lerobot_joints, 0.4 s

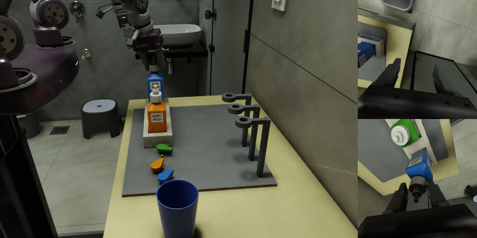R joints -42 22 27 92 0 22 -32, 403 124 1124, 21 20 -96, -95 29 -15, 46. L joints 33 -1 22 129 9 23 -36, 305 333 1158, 14 2 -99, -9 100 0, 73. Torso joints 879. Base. Camera 423 -841 1420, 5 88 -47, 100 -7 -2
{"right_j1.pos": -42.4, "right_j2.pos": 21.9, "right_j3.pos": 27.0, "right_j4.pos": 92.3, "right_j5.pos": 0.3, "right_j6.pos": 21.9, "right_j7.pos": -32.0, "right_grip.pos": 49, "left_j1.pos": 33.3, "left_j2.pos": -0.8, "left_j3.pos": 21.9, "left_j4.pos": 128.6, "left_j5.pos": 9.3, "left_j6.pos": 23.1, "left_j7.pos": -36.3, "left_grip.pos": 78, "t1.pos": 878.6, "forward.pos": 0.0, "left.pos": 0.0, "turn_left.pos": 0.0}

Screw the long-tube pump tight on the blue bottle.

{"right_j1.pos": -42.3, "right_j2.pos": 29.7, "right_j3.pos": 21.6, "right_j4.pos": 83.3, "right_j5.pos": 0.2, "right_j6.pos": 40.1, "right_j7.pos": -78.5, "right_grip.pos": 49, "left_j1.pos": 33.4, "left_j2.pos": -0.8, "left_j3.pos": 22.0, "left_j4.pos": 128.6, "left_j5.pos": 9.4, "left_j6.pos": 23.1, "left_j7.pos": -36.4, "left_grip.pos": 78, "t1.pos": 878.6, "forward.pos": 0.1, "left.pos": -0.2, "turn_left.pos": 0.0}
